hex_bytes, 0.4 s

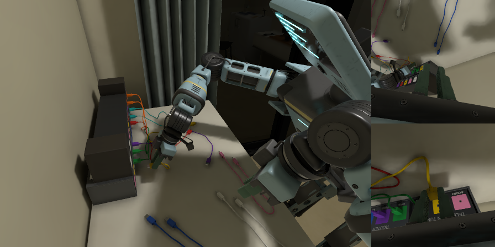R -131 597 614, -49 87 -11, 22 1 -97, 18. L 113 341 281, -39 86 32, -63 1 -77, 14. Base. Camera 1433, -1 56 83, 100 2 0

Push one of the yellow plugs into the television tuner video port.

7EB8268657F08027DBEBC800800800800800800DE5800800800
